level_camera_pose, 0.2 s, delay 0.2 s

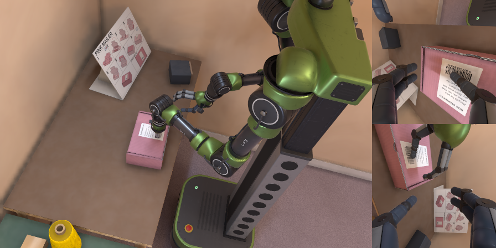R 140 1167 1010, -84 53 12, -53 -85 8, 66, tips 0 -43 146, 12 41 147, -12 40 147. L 60 1252 954, 8 79 61, -11 61 -78, 64, tips 0 40 145, 12 -41 147, -12 -40 146. Base. Camera 1372, 11 79 61, 99 -14 0
R535792502416553512447415508066t500500500i500500500m500500500 L515813489508579561489561422064t500500500i500500500m500500500 B500500500

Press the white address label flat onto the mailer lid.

L519811488508579561489562422066t500502501i500499500
